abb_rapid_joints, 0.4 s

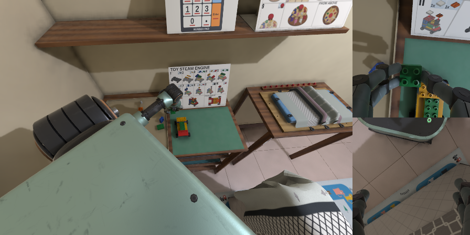R joints -29 11 64 16 -36 -23, 103 -331 593, 0 -1 -100, 97 26 0, 126, tips 0 -75 146, 12 74 147, -12 74 147. L joints 0 27 102 14 -91 145, 458 422 911, 18 22 -96, 78 -62 0, 25, tips 0 21 144, 12 -22 146, -12 -22 146. Torso joints 840. Base. Head 44 56. Camera 102 50 1590, 40 39 -83, 69 -72 0
T_ROB_R: MoveAbsJ [-29.0,11.0,64.1,16.1,-35.7,-22.7], vmax, fine, tool0;
T_ROB_R: g_MoveTo 126.1;
T_ROB_R: Set_thumb [0.0,-75.0,145.6];
T_ROB_R: Set_index [11.5,73.7,146.7];
T_ROB_R: Set_middle [-11.5,73.7,146.7];
T_ROB_L: MoveAbsJ [0.2,27.4,101.6,14.3,-91.2,145.4], vmax, fine, tool0;
T_ROB_L: g_MoveTo 25.4;
T_ROB_L: Set_thumb [0.0,20.5,144.4];
T_ROB_L: Set_index [11.5,-22.0,145.9];
T_ROB_L: Set_middle [-11.5,-22.0,146.0];
Set_torso [840.2];
Set_base [0.0,0.0,0.0];
Set_head [43.9,55.9];

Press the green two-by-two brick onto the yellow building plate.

T_ROB_R: MoveAbsJ [-29.0,11.0,64.2,16.1,-35.7,-22.7], vmax, fine, tool0;
T_ROB_R: Set_thumb [0.0,-74.9,145.6];
T_ROB_R: Set_index [11.5,73.6,146.8];
T_ROB_R: Set_middle [-11.5,73.6,146.8];
T_ROB_L: MoveAbsJ [-0.6,10.7,106.5,-1.8,-95.7,140.9], vmax, fine, tool0;
T_ROB_L: g_MoveTo 10.7;
T_ROB_L: Set_thumb [0.0,-3.5,134.5];
T_ROB_L: Set_index [11.5,-1.2,138.0];
T_ROB_L: Set_middle [-11.5,0.0,138.0];
Set_head [43.7,55.9];
